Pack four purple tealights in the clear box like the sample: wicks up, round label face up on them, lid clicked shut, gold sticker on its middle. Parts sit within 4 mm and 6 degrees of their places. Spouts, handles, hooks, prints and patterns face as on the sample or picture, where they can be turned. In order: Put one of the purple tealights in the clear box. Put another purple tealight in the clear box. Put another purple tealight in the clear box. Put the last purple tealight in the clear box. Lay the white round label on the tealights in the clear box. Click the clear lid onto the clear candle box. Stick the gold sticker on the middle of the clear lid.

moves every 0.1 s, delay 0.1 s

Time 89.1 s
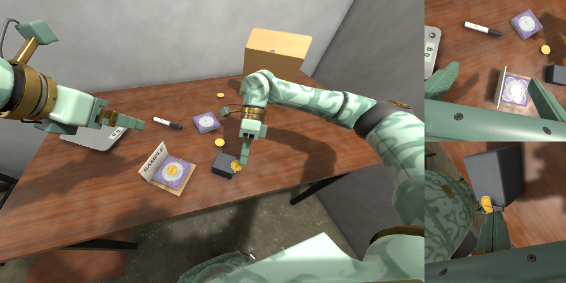C553 R521593301485574434526567569000e595556308 L446554309522581555593499464104e373528244

hold
R500492498
R499483497501501500500
R495476503501504499500
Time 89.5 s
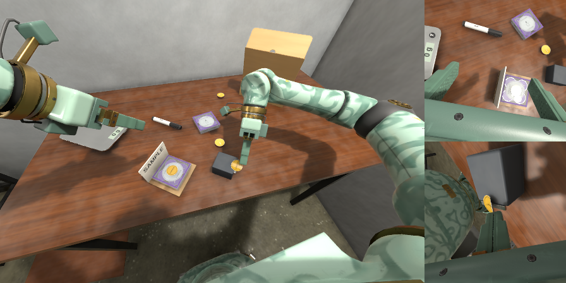C553 R521591300485574434526567569000e595556308 L446554309523581554593499464104e373528244

R491474512501507499500
R485478524501512499500
R481483533501516499500
R480491536502517498500
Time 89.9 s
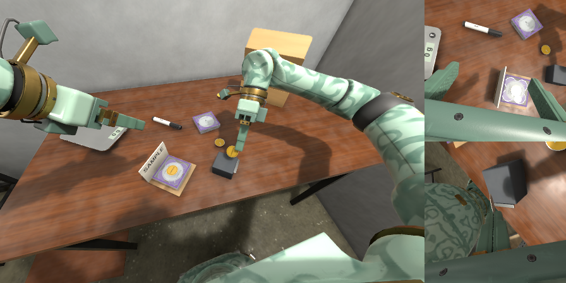C553 R515581310475575439539565565000e591552311 L446554309522581555593499464104e373528244

R480499537502517498500
R479506538503518498500
R479511539503518498500
R480513539503518499500
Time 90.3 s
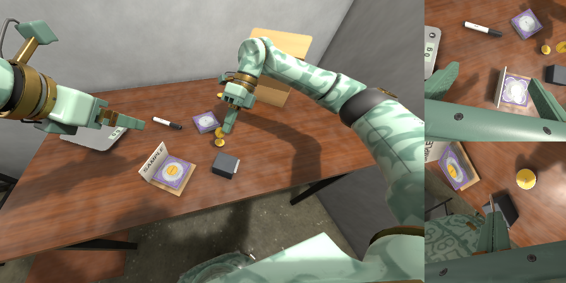C553 R506583327464578450557562555000e584552314 L446554309522581555593499464104e373528244

R481513538502518499500
R480514539503518498500
R481514538503517498500
R484512532503515499500
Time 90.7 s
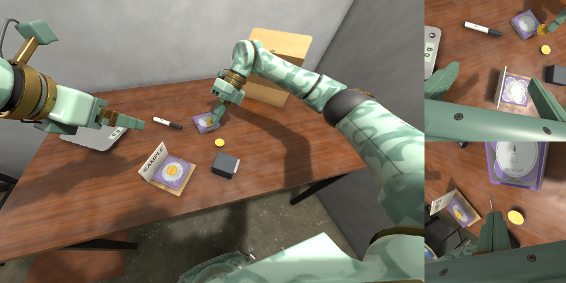C553 R499588341455580461569559542000e579554316 L446554309522581555593499464104e373528244

R489510523502511499500
R494506512501506499500
R498502504
R500500500501501500500
